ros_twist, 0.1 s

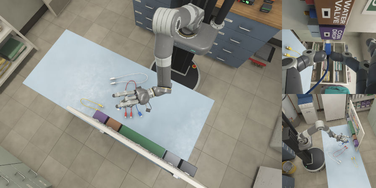R 698 -146 246, 75 -66 -2, 0 -3 100, 6, tips 0 -18 158, 30 95 177, 0 12 159, -30 102 174. Base. Camera 822 112 1162, -25 -19 -95, -46 88 -6

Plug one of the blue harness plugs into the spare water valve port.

twist: {linear: {x: 0.012, y: -0.009, z: 0.018}, angular: {x: -0.22, y: -0.20, z: -0.29}}
gripper: {position: 0.000}
thumb: {thumb_x: 0.000, thumb_y: 0.000, thumb_z: 0.000}
index: {index_x: 0.000, index_y: 0.000, index_z: 0.000}
middle: {middle_x: 0.000, middle_y: 0.000, middle_z: 0.000}
ring: {ring_x: 0.000, ring_y: 0.000, ring_z: 0.000}
cmd_vel: {linear: {x: 0.000, y: 0.000}, angular: {z: 0.00}}
